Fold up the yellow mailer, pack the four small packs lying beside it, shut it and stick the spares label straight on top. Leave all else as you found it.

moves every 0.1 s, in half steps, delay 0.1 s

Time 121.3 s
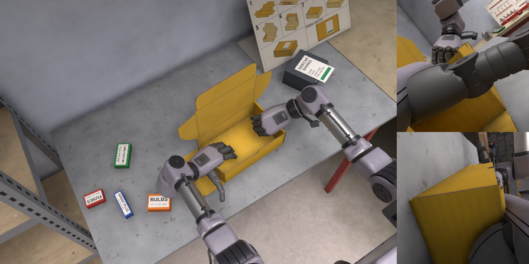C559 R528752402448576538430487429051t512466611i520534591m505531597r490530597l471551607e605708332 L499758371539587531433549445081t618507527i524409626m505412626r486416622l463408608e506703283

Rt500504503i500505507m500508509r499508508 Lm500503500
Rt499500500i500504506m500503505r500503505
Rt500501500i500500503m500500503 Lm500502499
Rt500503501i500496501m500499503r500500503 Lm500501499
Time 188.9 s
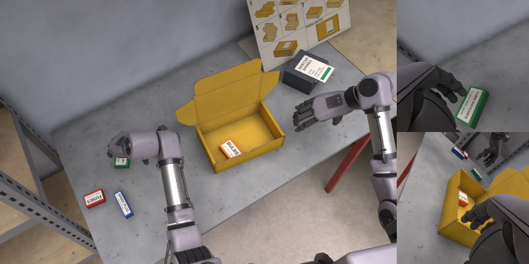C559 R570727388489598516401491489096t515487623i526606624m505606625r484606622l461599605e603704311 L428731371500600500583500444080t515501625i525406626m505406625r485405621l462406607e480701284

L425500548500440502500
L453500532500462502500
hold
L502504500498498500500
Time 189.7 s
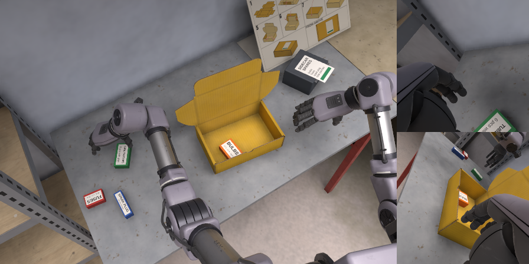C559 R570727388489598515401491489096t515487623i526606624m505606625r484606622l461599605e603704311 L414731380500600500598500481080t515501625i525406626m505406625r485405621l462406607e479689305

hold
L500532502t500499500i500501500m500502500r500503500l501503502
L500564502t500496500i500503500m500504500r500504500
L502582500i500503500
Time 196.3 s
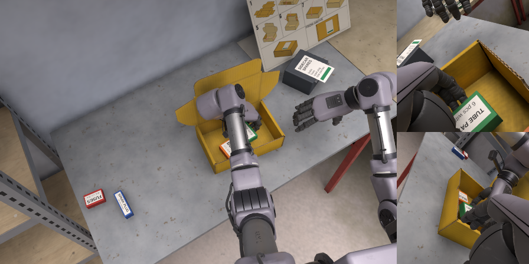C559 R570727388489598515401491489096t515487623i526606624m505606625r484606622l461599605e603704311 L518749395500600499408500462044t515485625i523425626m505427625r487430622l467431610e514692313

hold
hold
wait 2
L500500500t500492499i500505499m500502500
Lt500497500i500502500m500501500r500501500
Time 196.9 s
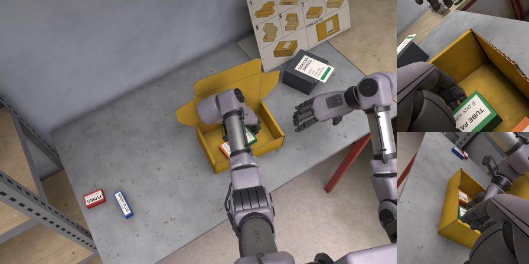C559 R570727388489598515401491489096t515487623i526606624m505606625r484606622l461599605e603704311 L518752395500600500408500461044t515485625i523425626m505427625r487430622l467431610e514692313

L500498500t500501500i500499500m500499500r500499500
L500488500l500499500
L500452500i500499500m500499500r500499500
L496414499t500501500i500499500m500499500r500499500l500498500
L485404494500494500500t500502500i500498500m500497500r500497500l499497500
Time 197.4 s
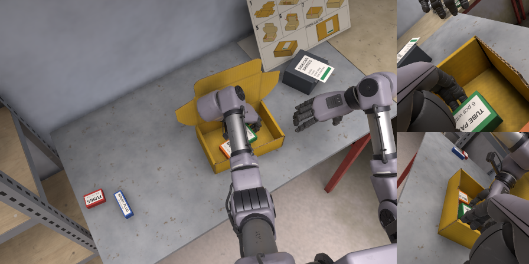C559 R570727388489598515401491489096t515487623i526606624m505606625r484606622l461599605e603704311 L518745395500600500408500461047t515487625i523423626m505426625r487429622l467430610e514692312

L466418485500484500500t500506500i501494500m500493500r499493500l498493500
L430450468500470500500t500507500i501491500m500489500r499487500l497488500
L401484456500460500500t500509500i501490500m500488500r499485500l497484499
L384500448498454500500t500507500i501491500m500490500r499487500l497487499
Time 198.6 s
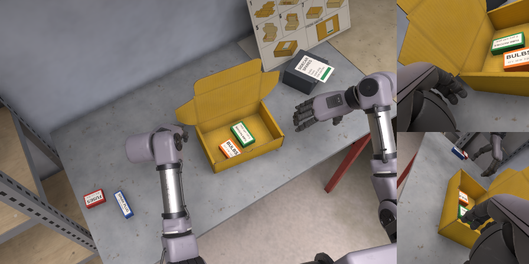C559 R570727388489598515401491489096t515487623i526606624m505606625r484606622l461599605e603704311 L458731369500600500470500405074t515498625i525409626m505409626r485408622l463409609e473701272

L386502450500452500500
L390500451500454500500
L388500450500454502500
L384500450500452502500
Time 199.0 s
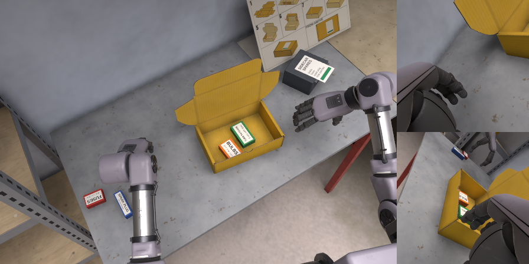C559 R570727388489598515401491489096t515487623i526606624m505606625r484606622l461599605e603704311 L437731360500600500500500400074t515498625i525409626m505409626r485408622l463409609e461695261

L388500450500454500500
L386500450500452500500
L388500450500452500500
L388500450500452502500
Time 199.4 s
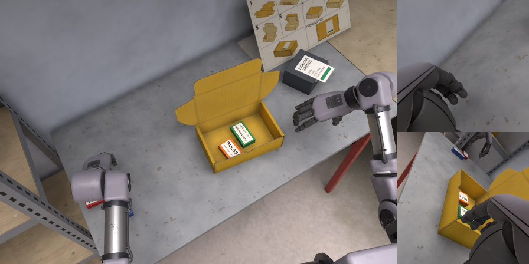C559 R570727388489598515401491489096t515487623i526606624m505606625r484606622l461599605e603704311 L410731348501600500537499407074t515498625i525409626m505409626r485408622l463409609e448681249

L395500454500456502500
L433500471500472502500
L475500489
hold
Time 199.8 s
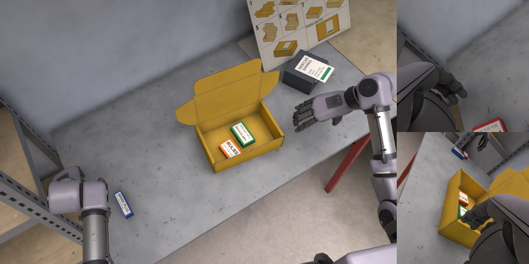C559 R570727388489598515401491489096t515487623i526606624m505606625r484606622l461599605e603704311 L396731342500600500556500417074t515498625i525409626m505409626r485408622l463409609e444677248

L502502500
L500502500500500500500
hold
hold
L502532502t500499500m500502500r500502500l501503501
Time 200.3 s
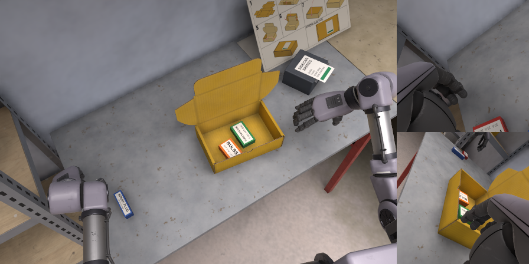C559 R570727388489598515401491489096t515487623i526606624m505606625r484606622l461599605e603704311 L396731342500600500556500417074t515498625i525409626m505409626r485408622l463409609e444677248

L503566505t500496500i500503500m500504500r500504500
L505586505
L503584505i500503500
L500568502502502502500t500497500i500501500
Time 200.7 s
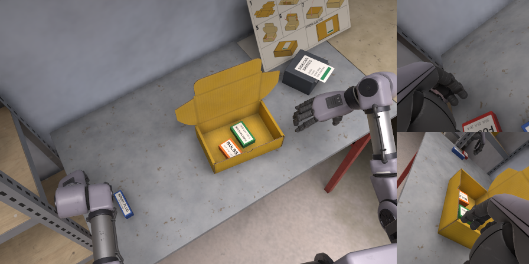C559 R570727388489598515401491489096t515487623i526606624m505606625r484606622l461599605e603704311 L396742343500600500556499417069t515495625i524411626m505412626r486412622l463412609e450684252

L500552500t500501500i500499500
L500528498t500500499i500499500
L500510500t500495500i500502500m500502500
Lt500499500i500502500m500500499
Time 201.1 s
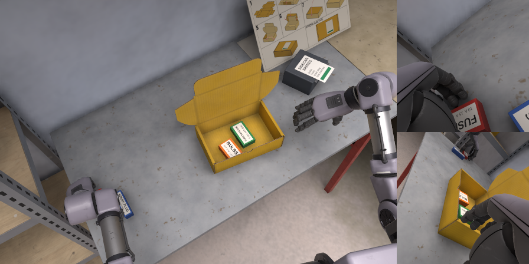C559 R570727388489598515401491489096t515487623i526606624m505606625r484606622l461599605e603704311 L397753343500600500555500416067t515494624i524411626m505413626r486412622l463412609e455690256

Lt500501500
Lm500499500
hold
Lt500497500i500501499m500503500r500503500l501503500
Lt500495500i500503500m500505500r500505500l501504500
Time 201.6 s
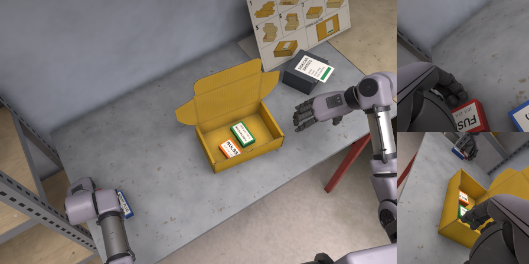C559 R570727388489598515401491489096t515487623i526606624m505606625r484606622l461599605e603704311 L396753343500600500555501416066t515494624i524413626m505413625r486412622l463413610e455690256

Lt500495500i500504500m500505500l501504500
Lt500495500i499505500m500505500r500505500l501504500
Lt500496500i500505500m500505500r500505500l501504500
Lt500496500i500505500m500505500r500505500
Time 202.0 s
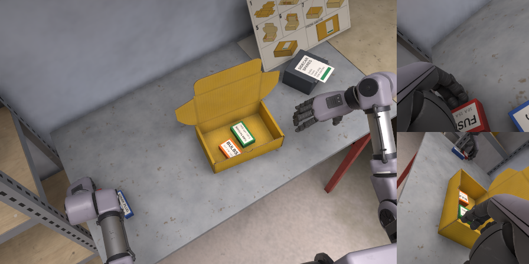C559 R570727388489598515401491489096t515487623i526606624m505606625r484606622l461599605e603704311 L396753343500600500555501416056t515488624i524417626m505418625r486417622l465418610e455690256

Lt500496500i500505500m500505500r500505500l501503500
Lt500496500i500505500m500505500r500505500l501503500
Lt500496500i500505500m500505500r500505500l501504500
Lt500496500i500505500m500505500r500506500l501503500
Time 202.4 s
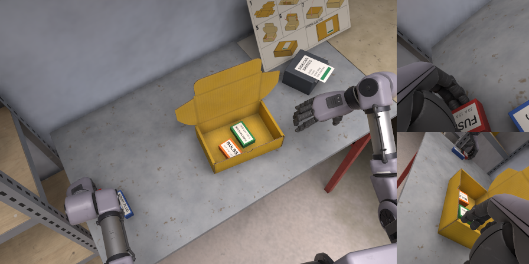C559 R570727388489598515401491489096t515487623i526606624m505606625r484606622l461599605e603704311 L396753343500600500555501416044t515484624i523424625m505425625r487424622l465422610e455690256

Lt500501500i500505500m500505500r501506500l501503500
Li500505500m500499500r500500499l501504500
Li499505500
Li500503500m500498500r500498500l501504500
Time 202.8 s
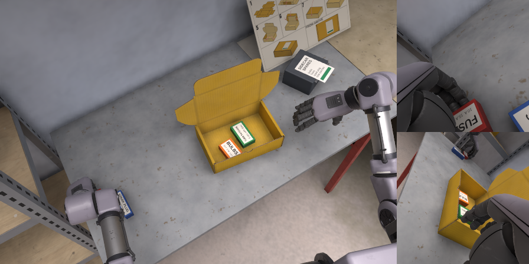C559 R570727388489598515401491489096t515487623i526606624m505606625r484606622l461599605e603704311 L396753343500600500555501416041t515485624i523430626m505428625r487428622l467427610e455690256

Lt500494499m500503499l501506500
Lt500489499i500503499m500505499r500501500l501506500
Li500504499
Lt501490499i500506499
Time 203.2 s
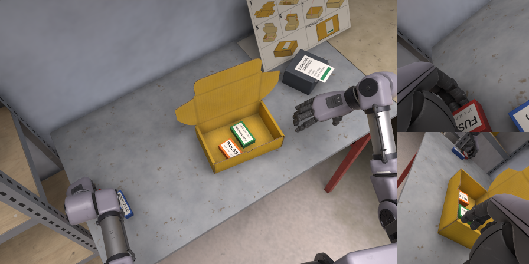C559 R570727388489598515401491489096t515487623i526606624m505606625r484606622l461599605e603704311 L396753343500600500555501416039t515483624i522430626m505429625r487427622l468433610e455690256

Lm500504500l500501500
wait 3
L500494500
L498456500
L498414500498498498500
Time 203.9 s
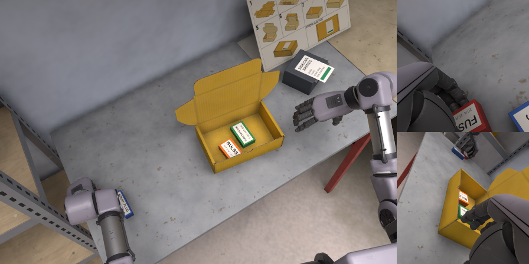C559 R570727388489598515401491489096t515487623i526606624m505606625r484606622l461599605e603704311 L396753343500600500555501416038t515483624i522431626m505429626r487427621l468435610e455690256

L496386499
L508386503498504500500
L550426517500522500500
L594472533500538498500
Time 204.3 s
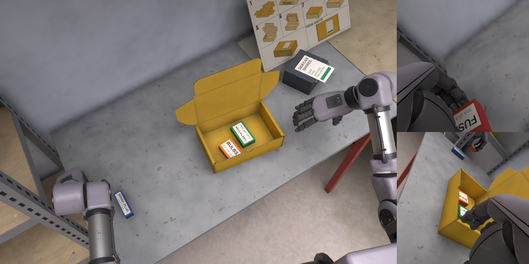C559 R570727388489598515401491489096t515487623i526606624m505606625r484606622l461599605e603704311 L397730343499600500553500416038t515483624i522431626m505429626r487427621l468435610e445677248

L618500540500548498500
L621502543500550498500
L615500542500548500500
L617500544500550500500
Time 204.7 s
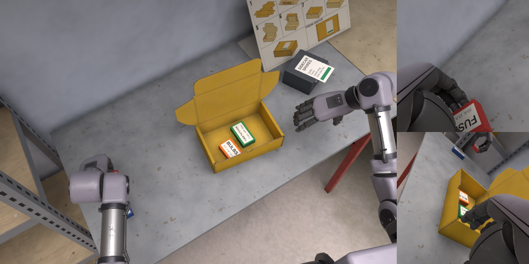C559 R570727388489598515401491489096t515487623i526606624m505606625r484606622l461599605e603704311 L421729351500600500523500403038t515483624i522431626m505429626r487427621l468435610e451685250

L619500544500550498500
L619500542500550498500
L619500542500550498500
L619500542500550500500
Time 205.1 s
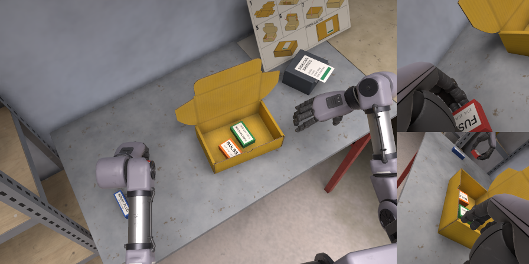C559 R570727388489598515401491489096t515487623i526606624m505606625r484606622l461599605e603704311 L445729360500600500488500401038t515483624i522431626m505429626r487427621l468435610e463696261

L617500542500550500500
L617500542498548500500
L615500542498548500500
L615498542500548498500
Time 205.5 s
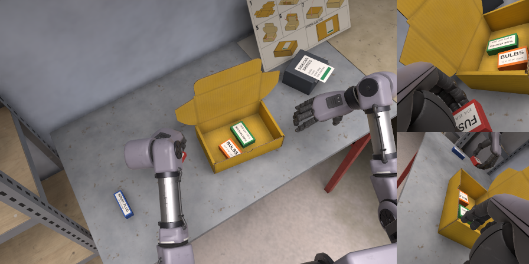C559 R570727388489598515401491489096t515487623i526606624m505606625r484606622l461599605e603704311 L469729369499600500455499411038t515483624i522431626m505429626r487427621l468435610e482704277

L615500542500548498500t502491499m500503498
L616500540500548500500
L616502540500548500500
L604510536500544500500
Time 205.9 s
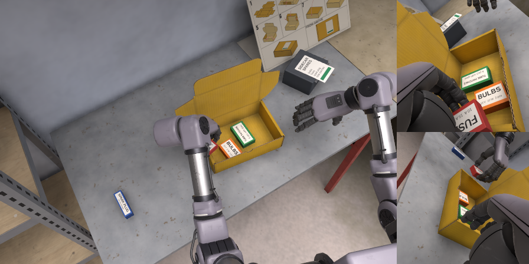C559 R570727388489598515401491489096t515487623i526606624m505606625r484606622l461599605e603704311 L491729376500600500430500429038t516483624i522431626m505430625r487427621l468435610e497705289

L564544523498528500500
L523574509
L500580498
L496560497
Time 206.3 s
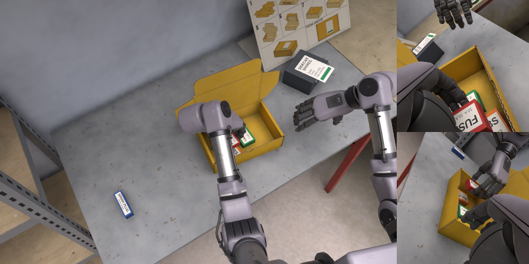C559 R570727388489598516401491489096t515487623i526606624m505606625r484606622l461599605e603704311 L505737382500600499416499446038t516483624i522431626m505430625r487427621l468435610e509703297

L498532500
hold
hold
hold
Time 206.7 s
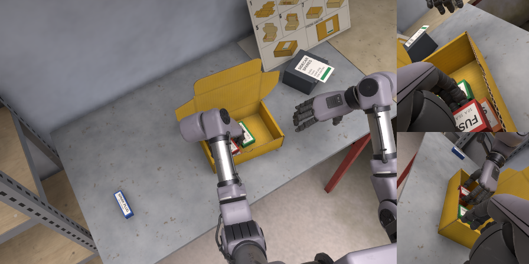C559 R570727388489598515401491489096t515487623i526606624m505606625r484606622l461599605e603704311 L505745381500600499416500445038t516483624i522431626m505430625r487427621l468435610e508703296

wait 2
Lt500495499i500503499m500502500
L500498500t500499500i500501500m500501500
L500496500t500501500i500499500m500499500r500499500l500499500
L500486500
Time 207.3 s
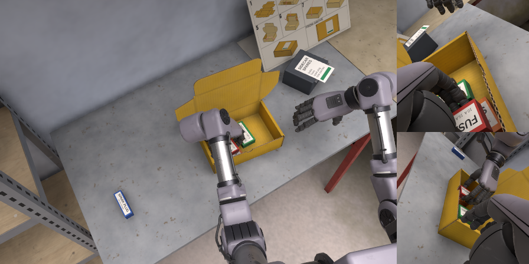C559 R570727388489598515401491489096t515487623i526606624m505606625r484606622l461599605e603704311 L505745381500600499416500445039t516484624i523430626m505429625r487427621l468435610e508703296

L500450500t500501500i500499500m500499500r500498500l500498500
L496418499i500499500m500498500r500498500l500498500
L466428483500500502500t500505500i500496500m500495500r500495500l499495500
L432460465t500507500i501490500m500491500r499492500l498490500
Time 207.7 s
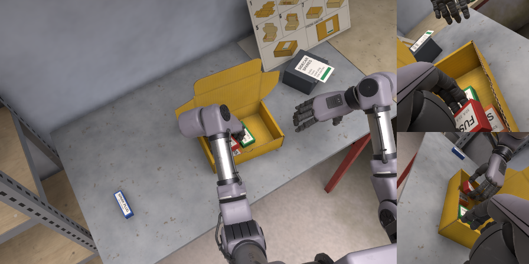C559 R570727388489598515401491489096t515487623i526606624m505606625r484606622l461599605e603704311 L504734381500600500416500445042t516485625i523429626m505427625r487425621l468433610e506703296

L406488449497500504500t500508500i501487499m500490500r499491500l497486500
L394496445497500504500t499504500i501491499
L396502446495500503500t499500500l498493500
L396502446i500499500l499496500
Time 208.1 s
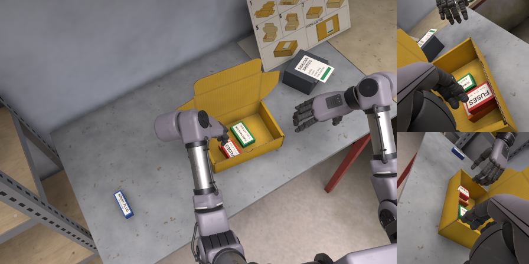C559 R570727388489598515401491489096t515487623i526606624m505606625r484606622l461599605e603704311 L485731371497600499416497445061t515493625i524416625m505417625r486416621l465419610e487703287

L396500446497502504500t500498500
L395500443497502504500
L396500446497500504500
L395502443497500504500
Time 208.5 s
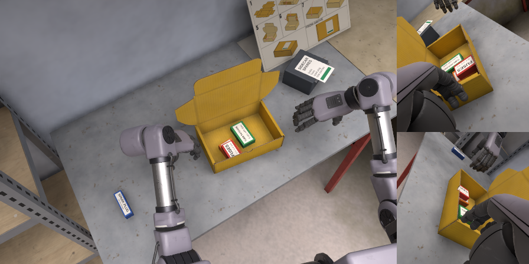C559 R570727388489598515401491489096t515487623i526606624m505606625r484606622l461599605e603704311 L463731359495600497416494446060t515491625i524415625m505416625r486415621l464415610e466696275

L394500445497500504500
L398500446497500504500
L396500446497500504500
L397502444497500504500
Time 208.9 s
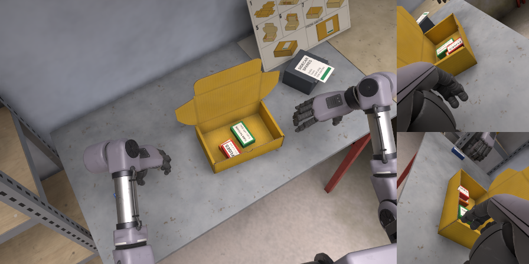C559 R570727388489598515401491489096t515487623i526606624m505606625r484606622l461599605e603704311 L442731348492600495416491446060t515491625i524415625m505416625r486415621l464415610e451685264

L394500445497500504500
L404500449497502504500
L440500470
L476500487
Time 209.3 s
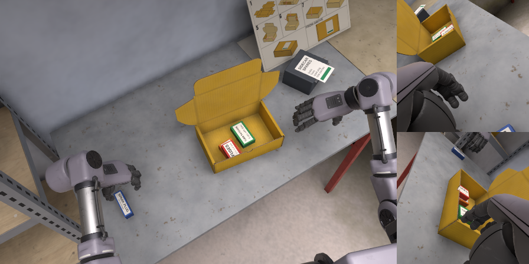C559 R570727388489598515401491489096t515487623i526606624m505606625r484606622l461599605e603704311 L423731338490599494416488447060t515491625i524415625m505416625r486415621l464415610e444677260

hold
hold
hold
hold
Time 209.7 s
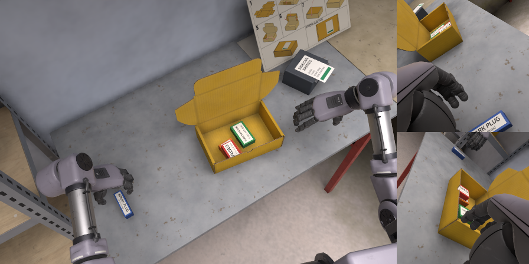C559 R570727388489598515401491489096t515487623i526606624m505606625r484606622l461599605e603704311 L420731336490599493416488447060t515491625i524416625m505416625r486415621l464415610e443676260

hold
hold
L500506500i500501500l500499500
L500532502t500497500i500504500m500503500r500504500l500502500
L502562502i500502500m500501500l501504500
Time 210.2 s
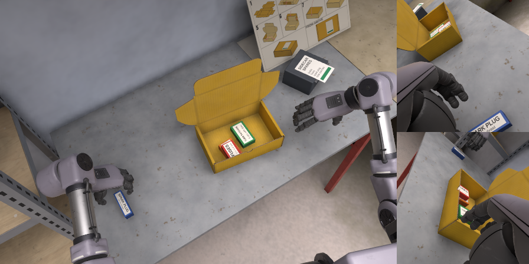C559 R570727388489598515401491489096t515487623i526606624m505606625r484606622l461599605e603704311 L420733336489599493416487447058t515490625i524417625m505417625r486416621l464415610e444677261

L504580503t500492500i500504500m500502500
L502578502t500498500i500502500m500502500l500499499
L500564500t500498500i500502500l500500499
L500550500t500502500l500501500
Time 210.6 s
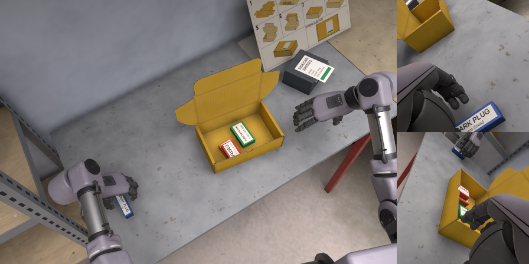C559 R570727388489598516401491489096t515487623i526606624m505606625r484606622l461599605e603704311 L420749337490599493416488447051t515486625i523420625m505419625r486419621l465418609e450684267

L500528500t500501500
hold
hold
Li500499500
L500500500500502500500
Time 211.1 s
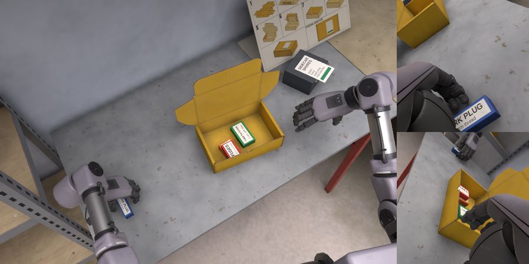C559 R570727388489598515401491489096t515487623i526606624m505606625r484606622l461599605e603704311 L420752337490599493416488447051t515486625i523420625m505420625r486419621l465419610e452685268

hold
L500500500500500500500t500497500i500503500m500503500r500503500l500502500
Lt500495500i500505500m500505500r500505500l501504500
hold
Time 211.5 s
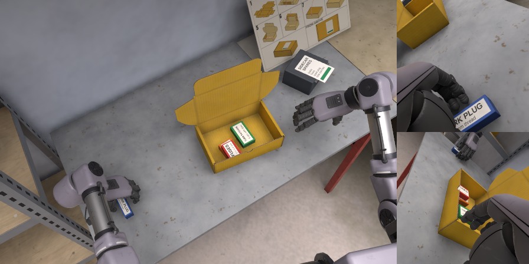C559 R570727388489598515401491489096t515487623i526606624m505606625r484606622l461599605e603704311 L420752337489599493416488448047t515484625i523422625m505422625r486422621l465421610e452685268

Lt500495500i500505500m500505500r500505500l501504500
Lt500496500i500505500m500505500r500505500l501504500
Lt500496500i500505500r500505500
Lt500495500i500505500m500504500r500505500l501504500
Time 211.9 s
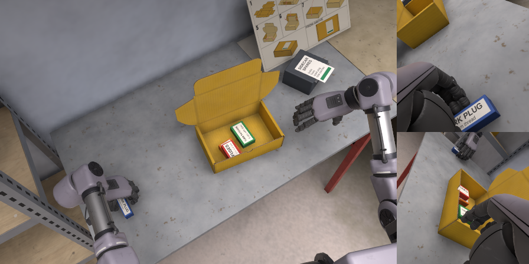C559 R570727388489598515401491489096t515487623i526606624m505606625r484606622l461599605e603704311 L420752337489599493416488448036t515479625i523428625m505428625r487428621l466426610e452685268

Lt500495500i500505500m500504500r500505500l501504500
Lt500495500i500505500m500504500r500505500l501504500
Lt500495500i500505500m500504500r500505500l501504500
Lt500495500i500505500m500504500r500505500l501505500
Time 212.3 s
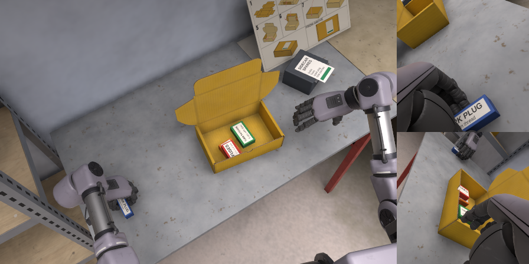C559 R570727388489598515401491489096t515487623i526606624m505606625r484606622l461599605e603704311 L420752337489599493416488448026t515474625i522434625m505433625r487433621l467431610e452685268

Lt500500499i500501500m500504500r500505500l501505500
Lt500500499i500499500m500505500r500499500l501506500
Lt500494499i500503499m500499500r500501500l501505500
Lt500489498i500505499m500499500
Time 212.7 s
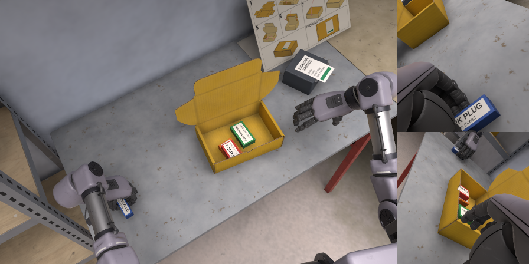C559 R570727388489598515401491489096t515487623i526606624m505606625r484606622l461599605e603704311 L420752337489599493416488448024t515474624i522435625m505436626r488436622l469438610e452685268

Lt501487498i500506499m500500499
Lt501489498m500502499r500502499
Lm500503499
Ll500501500
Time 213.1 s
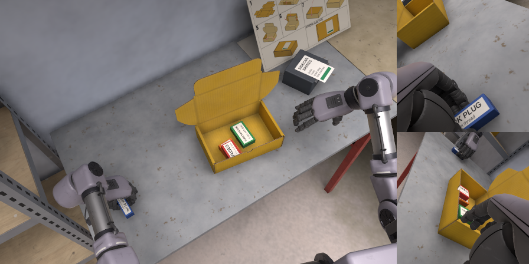C559 R570727388489598515401491489096t515487623i526606624m505606625r484606622l461599605e603704311 L420752337489599493416488448022t515472625i522435626m505435625r488436622l469439610e452685268

Lm500502499
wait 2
L500456500
L500412500
L500388502
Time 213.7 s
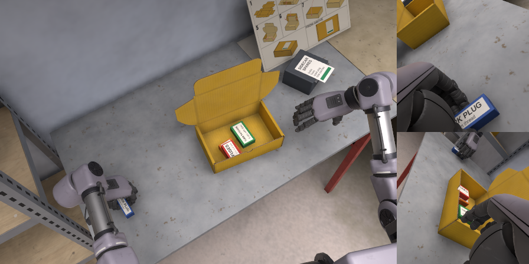C559 R570727388489598515401491489096t515487623i526606624m505606625r484606622l461599605e603704311 L421750337490599493416488447022t515472625i522435626m505435625r488437621l469439610e451685267

L511394508
L547430529500502498500
L584472550501504496500
L608498565503506494500
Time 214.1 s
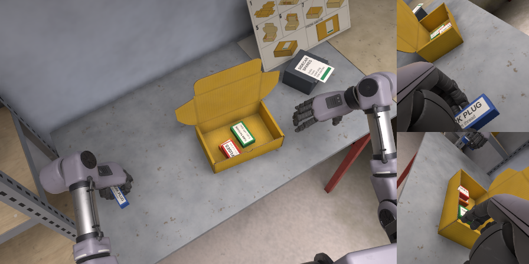C559 R569727388489598515401491489096t515487623i526606624m505606625r484606622l461599605e603704311 L426729340489599494415488448022t515472625i522435626m505435625r488437621l469439610e446680263

L608500565503504496500
L604500565503504496500
L603500562501504496500
L606500565501506496500
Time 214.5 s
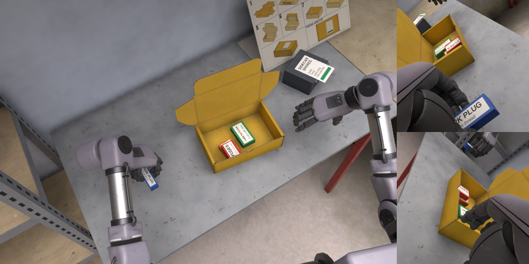C559 R570727388489598515401491489096t515487623i526606624m505606625r484606622l461599605e603704311 L446729352492600495414490451022t515472625i522435626m505435625r488437621l469439610e456689271

L606500565503506496500
L605500563503504496500
L603500560503504496500
L605500563503504496500
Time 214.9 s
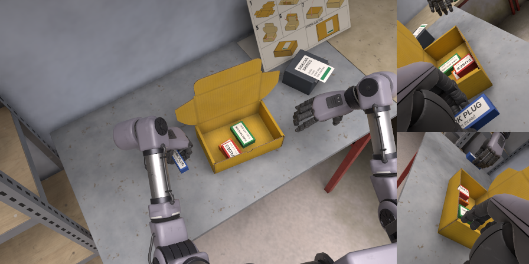C559 R570727388489598516401491489096t515487623i526606624m505606625r484606622l461599605e603704311 L467729365494600497412493454022t515472625i522435626m505435625r488437621l469439610e474698285

L606500565503504496500
L606500565503506496500
L607498563t500491498i499507498r500501500
L605498563503504496500
